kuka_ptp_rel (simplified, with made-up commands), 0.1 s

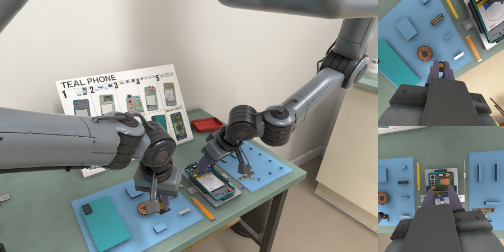R joints 13 27 -97 102 50 -64 41, 253 -37 57, 49 8 -87, 14 -99 -1, 35. L joints 0 52 -68 117 -14 -54 46, 190 151 57, 18 -18 -97, -71 -71 0, 14. Torso joints 617. Base. Camera -221 378 521, 71 -52 -47, -57 -82 4

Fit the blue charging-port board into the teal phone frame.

R: PTP_REL {A1 -0.93, A2 -1.79, A3 -2.83, A4 -1.23, A5 7.21, A6 0.02, A7 -2.38}
R: GRIP(29.5)
L: PTP_REL {A1 0.02, A2 -0.05, A3 0.00, A4 -0.02, A5 -0.02, A6 -0.02, A7 0.00}
L: GRIP(0.0)
